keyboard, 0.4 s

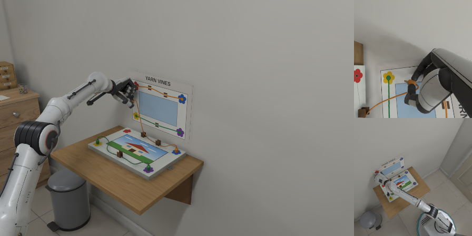R -206 492 1332, 65 70 29, -15 -25 96, 2, tips 26 49 154, 26 81 157, 9 64 89, -15 61 80, -31 59 72. Base. Camera 690, 2 39 92, 100 -4 0

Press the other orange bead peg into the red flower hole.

> a7 f53 s7 k3 e5 x2 thumb -1 -4 1 index 0 3 2
